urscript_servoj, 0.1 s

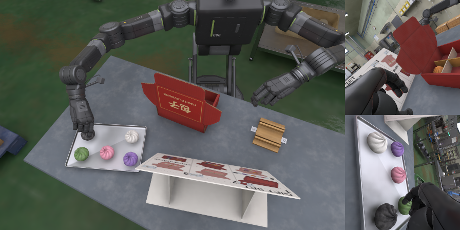R joints 95 69 -69 59 94 -60 -59, 613 -597 60, 26 -36 -90, 80 59 -1, 40, tips 15 9 125, 15 84 125, 6 44 74, -10 40 66, -22 39 60. L joints 97 48 -66 101 104 -51 -13, 546 77 162, 19 -37 -91, -40 82 -42, 31, tips 15 -24 124, 23 -69 125, 6 -70 125, -10 -40 66, -22 -39 59. Torso joints 170. Base. Camera 1025 -185 857, -52 -6 -85, -4 100 -5
servoj([1.6600, 1.1979, -1.2104, 1.0234, 1.6370, -1.0546, -1.0298]) # right
rq_move(149) # right
set_thumb([0.015, 0.009, 0.125]) # right
set_index([0.015, 0.084, 0.125]) # right
set_middle([0.006, 0.044, 0.074]) # right
set_ring([-0.010, 0.040, 0.066]) # right
set_little([-0.022, 0.039, 0.060]) # right
servoj([1.6982, 0.8413, -1.1517, 1.7676, 1.8201, -0.8880, -0.2268]) # left
rq_move(174) # left
set_thumb([0.015, -0.024, 0.124]) # left
set_index([0.023, -0.069, 0.125]) # left
set_middle([0.006, -0.070, 0.125]) # left
set_ring([-0.010, -0.040, 0.066]) # left
set_little([-0.022, -0.039, 0.059]) # left
set_torso([0.170])
set_base([0.000, 0.000, 0.0000])

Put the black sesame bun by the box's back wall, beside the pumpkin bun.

servoj([1.6506, 1.1998, -1.2103, 1.0241, 1.6414, -1.0458, -1.0332]) # right
rq_move(152) # right
set_thumb([0.015, 0.010, 0.125]) # right
set_index([0.015, 0.082, 0.125]) # right
set_middle([0.006, 0.044, 0.073]) # right
set_little([-0.021, 0.039, 0.060]) # right
set_index([0.023, -0.070, 0.126]) # left
set_little([-0.021, -0.039, 0.059]) # left
